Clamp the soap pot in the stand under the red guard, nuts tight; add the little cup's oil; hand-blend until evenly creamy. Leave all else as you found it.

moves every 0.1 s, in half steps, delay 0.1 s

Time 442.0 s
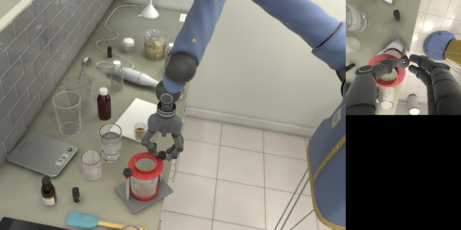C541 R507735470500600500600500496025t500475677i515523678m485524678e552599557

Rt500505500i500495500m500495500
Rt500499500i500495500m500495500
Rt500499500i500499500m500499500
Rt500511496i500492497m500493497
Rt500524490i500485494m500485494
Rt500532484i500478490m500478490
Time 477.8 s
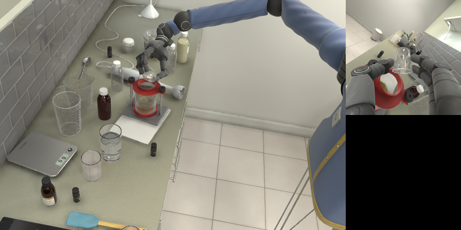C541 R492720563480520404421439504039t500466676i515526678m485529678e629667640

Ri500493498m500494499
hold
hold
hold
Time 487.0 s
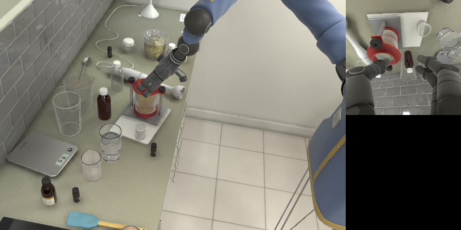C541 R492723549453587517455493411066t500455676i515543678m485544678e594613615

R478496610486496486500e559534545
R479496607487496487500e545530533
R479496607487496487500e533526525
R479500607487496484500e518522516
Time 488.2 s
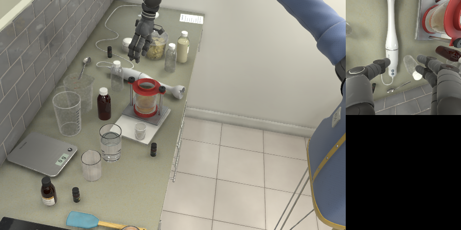C541 R478734618485598484459479411066t500455676i515543678m485544678e600626623

R489544547
R498540520e470548491
R504520502
hold
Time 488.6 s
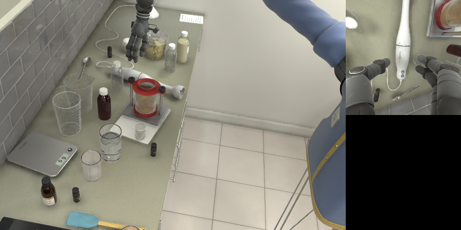C541 R475744630491597479459477412066t500455676i515543678m485544678e589633619

R502494496
hold
hold
hold
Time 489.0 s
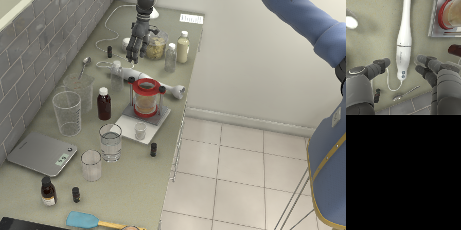C541 R476744630491597480459478411066t500455676i515543678m485544678e590635619

hold
hold
hold
hold
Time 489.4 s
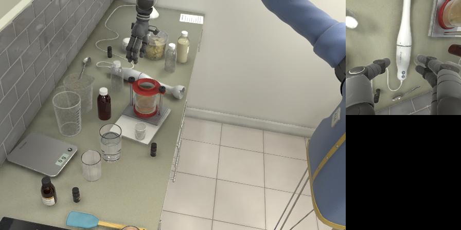C541 R475744630491597480459478411066t500455676i515543678m485544678e590635619

R505514491
R506534485499500498500
R508552481
R505560481
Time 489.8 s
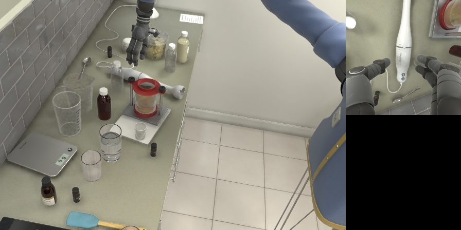C541 R476748628491597479459478412066t500455676i515543678m485544678e589637619

R503558482
R500550484
R497540487
R498534488
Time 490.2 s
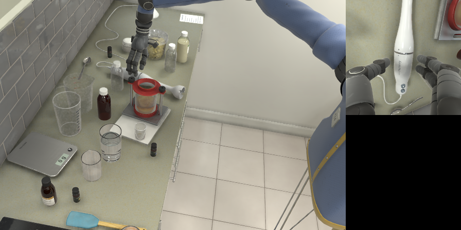C541 R476760625492597479459477412066t500455676i515543678m485544678e588643620

R499524493
R502516493
R502506496
hold
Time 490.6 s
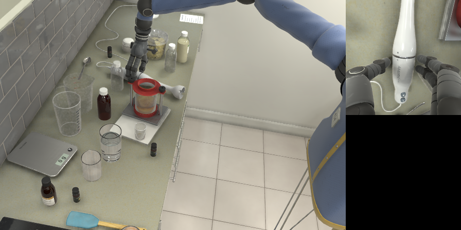C541 R475767624492597479459477412066t500455676i515543678m485544678e587647619

hold
hold
hold
Rt500505500i500495500m500495500
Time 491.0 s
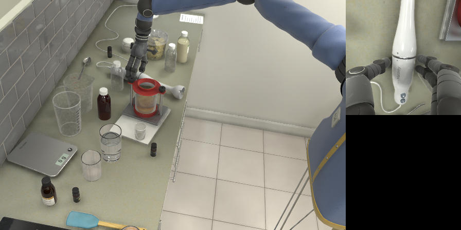C541 R475767624491597479459477412066t500455676i515543678m485544678e587647619

hold
Rm500495500
Rt500505500i500495500m500495500
Rt500500501i500495500m500499500
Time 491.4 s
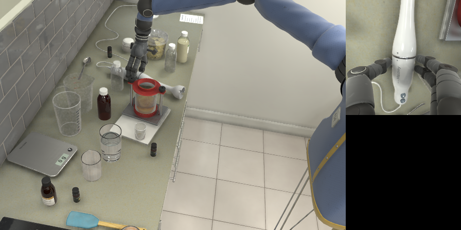C541 R475767624491597479459477412058t500459676i515540678m485540678e587647619

Rt500506499m500495499
Rt500518496i500487498m500486497
Rt500530490i500479494m500478494
R503488497t500531489i500476493m500476493
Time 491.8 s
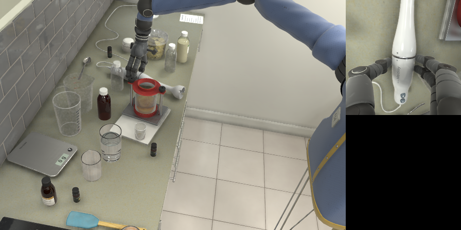C541 R475767624491597479459477412055t500461677i515538678m485538678e587647619

R502474496t500532489i500475493m500474493e492490493
R502452496e495478494
R502430496e494474492
R503408497e497466493
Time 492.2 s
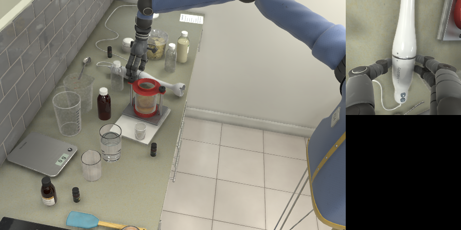C541 R475764624492597479459477412053t500462676i515537678m485537678e588644620

R503390497e498456491
R500382497e496454488
R502382496e493452485
R503388497e495452484
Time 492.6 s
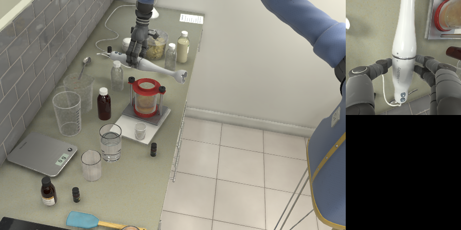C541 R476744624491597479459477412053t500462676i515537678m485537678e591634620

R506394498500498503500e501456489
R512404498498494510500e526468507
R518414501496488521500e559484532
R525426503493482529500e585498547
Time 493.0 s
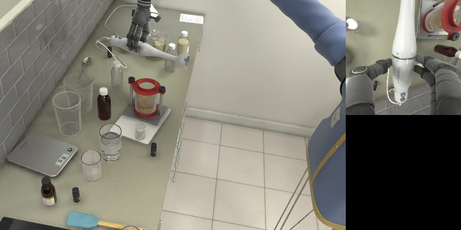C541 R476723624489597478461476411053t500462676i515537678m485537678e595624620

R531432503492480532500
R535436502492480532500
R539436504491480533500
R542436505492480535500
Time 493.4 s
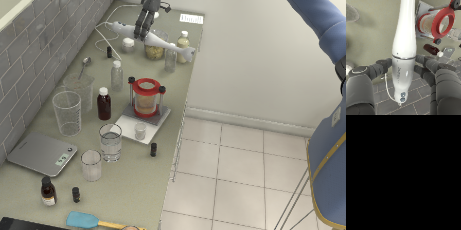C541 R481710625472592471480465409053t500462676i515537678m485537678e616625631

R548436505492480535500
R551438503491478533500
R550438501491478533500
R546440496492480532500
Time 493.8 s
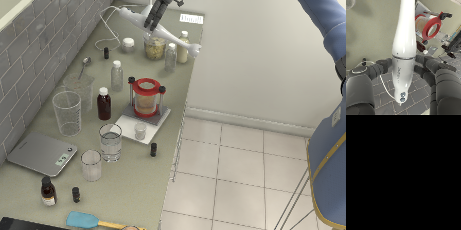C541 R490697626457581461503458409053t500462676i515537678m485537678e638632639

R545440492492480532500
R541444485491480533500e568532512
R539446481491480533500
R536446474491480533500
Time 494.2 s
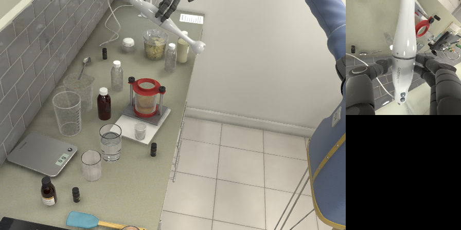C541 R499686625446567450526456414053t500462676i515537678m485537678e656639643

R528450467492480532500
R521452460492478532500
R515456452491478533500
R509460444491480533500
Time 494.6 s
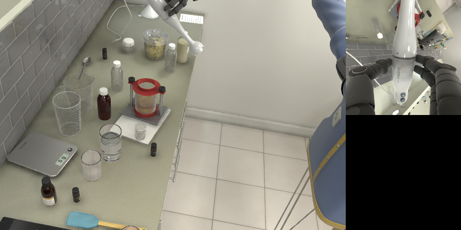C541 R504676619441551438548460422053t500462676i515537678m485537678e667646645

R504464438491480533500
R495470430491480533500
R487478423492480535500
R479486417492480535500
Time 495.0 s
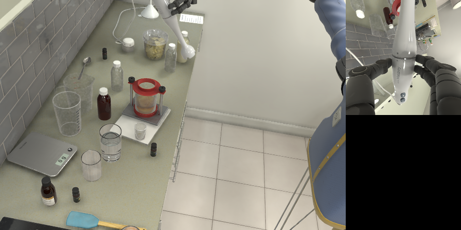C541 R505668606441534427567469432053t500462676i515537678m485537678e671651645

R475490412491480533500
R469494407491480533500e453500499
R463500404492480532500e438498499
R462502408493482529500e425500496
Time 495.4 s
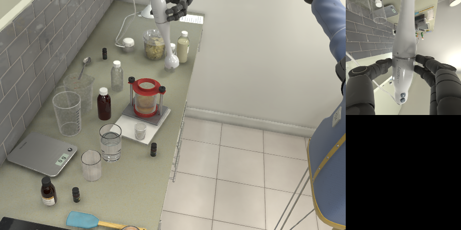C541 R499667588447516417581483445053t500462676i515537678m485537678e665652645

R465504418493484526500
R473502435494488521500
R481500451494492515500
R491498469498494510500
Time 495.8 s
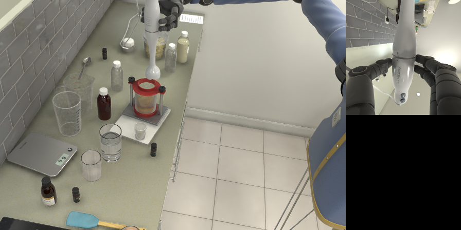C541 R492668571455503411589497455053t500462676i515537678m485537678e651652644

hold
R502494496498500501500
R503494497
hold
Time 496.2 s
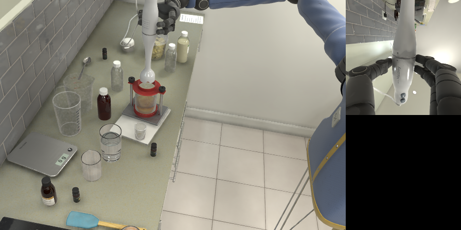C541 R490668568458500409591500458053t500462676i515537678m485537678e647652644

hold
hold
hold
hold
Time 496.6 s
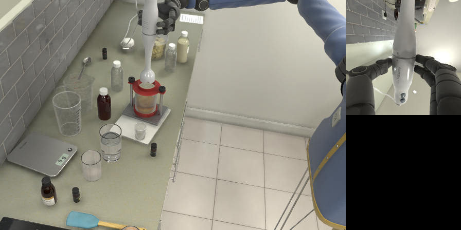C541 R490668567458500409591500458053t500462676i515537678m485537678e647653644

hold
hold
hold
hold
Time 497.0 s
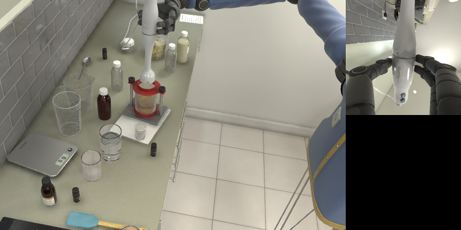C541 R490668567457500409591500457053t500462676i515537678m485537678e647653644

hold
hold
hold
R503496497
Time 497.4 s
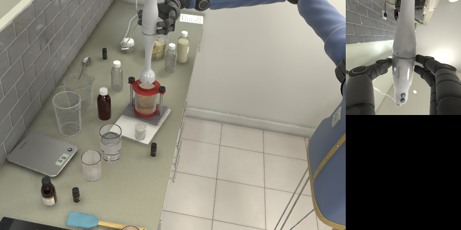C541 R490668567457500409591500457053t500462676i515537678m485537678e647653644

R503498500500500503500
R505498503
R505500503
R504500502
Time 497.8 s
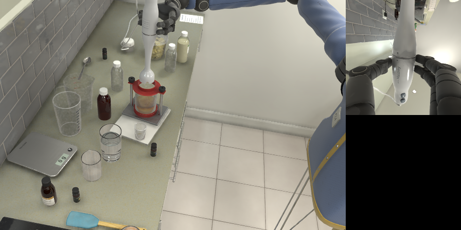C541 R491669568457499409591501457053t500462676i515537678m485537678e647653644

R503502497
R502504496
R502506496
R502504496
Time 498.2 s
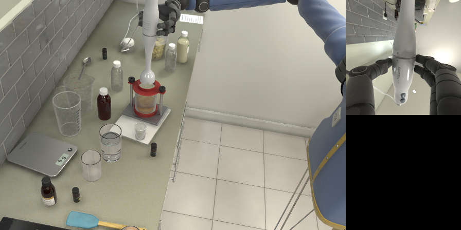C541 R491670569457499409591501457053t500462676i515537678m485537678e647654644

R502504496
R503504497
R503506497
R502504496
